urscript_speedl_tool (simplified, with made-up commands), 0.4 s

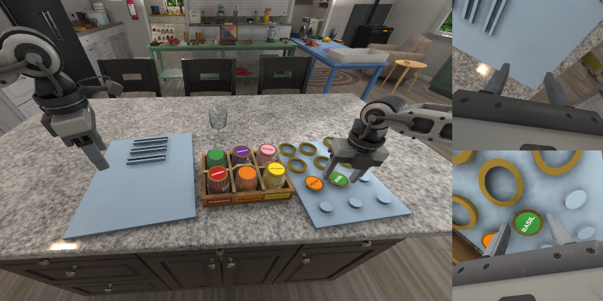R 331 392 324, 0 100 0, 99 0 -16, 65. L -287 271 288, 0 100 0, 52 0 -85, 62. Base. Head 9 42. Camera 425, 0 67 75, 100 0 0

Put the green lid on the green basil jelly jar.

right: speedl(in_tool([0.000, 0.000, 0.001, 0.00, -0.01, 0.00]), a=5)
right: rq_move(149)
left: speedl(in_tool([0.000, 0.000, 0.000, 0.00, 0.00, 0.00]), a=5)
left: rq_move(110)
set_base([0.000, 0.000, 0.000])
set_head([0.00, 0.00])
